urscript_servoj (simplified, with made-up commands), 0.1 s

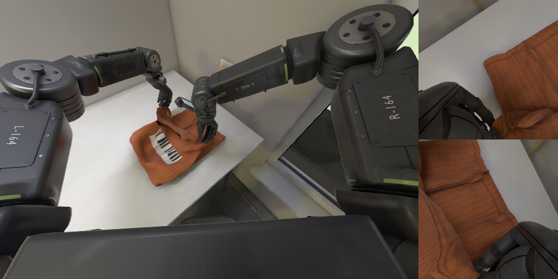R joints 109 14 -120 103 -79 63 -70, 423 14 881, -50 27 -82, 73 -38 -57, 0, tips 11 33 105, 22 40 105, 2 42 105, -10 38 102, -23 40 92. L joints 97 21 -116 54 110 -70 -7, 614 180 879, -43 31 -85, -68 50 53, 0, tips 14 -34 105, 17 -49 104, 2 -43 107, -11 -39 102, -23 -40 91. Torso joints 667. Base. Head -3 56. Camera 126 -3 1325, 55 -3 -83, -5 -100 0
right: servoj([1.9002, 0.2481, -2.0922, 1.8028, -1.3735, 1.1005, -1.2236])
right: rq_move(255)
right: set_thumb([0.011, 0.033, 0.105])
right: set_index([0.022, 0.040, 0.105])
right: set_middle([0.002, 0.042, 0.105])
right: set_ring([-0.010, 0.038, 0.102])
right: set_little([-0.023, 0.040, 0.092])
left: servoj([1.6857, 0.3739, -2.0211, 0.9492, 1.9196, -1.2153, -0.1301])
left: rq_move(255)
left: set_thumb([0.014, -0.034, 0.105])
left: set_index([0.017, -0.049, 0.104])
left: set_middle([0.002, -0.043, 0.107])
left: set_ring([-0.011, -0.039, 0.102])
left: set_little([-0.023, -0.040, 0.091])
set_torso([0.667])
set_base([0.000, 0.000, 0.0000])
set_head([-0.0517, 0.9792])

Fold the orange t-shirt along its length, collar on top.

right: servoj([1.8637, 0.2674, -2.1051, 1.7759, -1.3843, 1.0796, -1.2640])
right: rq_move(254)
right: set_thumb([0.015, 0.054, 0.096])
right: set_index([0.017, 0.030, 0.100])
right: set_middle([0.003, 0.037, 0.102])
right: set_ring([-0.010, 0.039, 0.102])
right: set_little([-0.023, 0.041, 0.092])
left: servoj([1.6385, 0.3047, -2.0112, 0.8322, 1.9252, -1.2287, -0.1686])
left: set_thumb([0.015, -0.053, 0.097])
left: set_index([0.017, -0.043, 0.102])
left: set_middle([0.004, -0.033, 0.102])
left: set_ring([-0.011, -0.040, 0.102])
set_base([0.000, 0.000, -0.0001])
